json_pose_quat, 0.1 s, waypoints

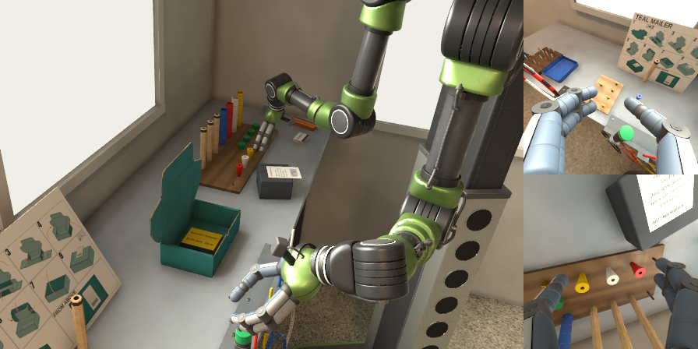R 269 -584 117, 26 14 -96, 41 88 24, 117, tips 0 -68 146, 12 67 146, -12 66 147. L 486 411 340, 81 1 -59, 1 -100 -1, 36, tips 0 27 145, 12 -26 146, -12 -26 147. Base. Camera 589 969 920, -18 -84 -51, -98 15 9
{"right": {"position": [0.269, -0.584, 0.117], "rotation": [0.109, 0.226, 0.963, 0.101], "gripper": 0.117, "thumb": [0.000, -0.068, 0.146], "index": [0.012, 0.067, 0.146], "middle": [-0.012, 0.066, 0.147]}, "left": {"position": [0.486, 0.411, 0.340], "rotation": [0.005, -0.892, 0.000, -0.453], "gripper": 0.036, "thumb": [0.000, 0.027, 0.145], "index": [0.012, -0.026, 0.146], "middle": [-0.012, -0.026, 0.147]}, "base": [0.000, 0.000, 0.000]}

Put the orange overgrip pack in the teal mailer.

{"right": {"position": [0.258, -0.614, 0.105], "rotation": [0.116, 0.241, 0.961, 0.070], "index": [0.012, 0.066, 0.147], "middle": [-0.012, 0.067, 0.147]}, "left": {"position": [0.486, 0.412, 0.340]}, "base": [0.000, -0.001, 0.000]}
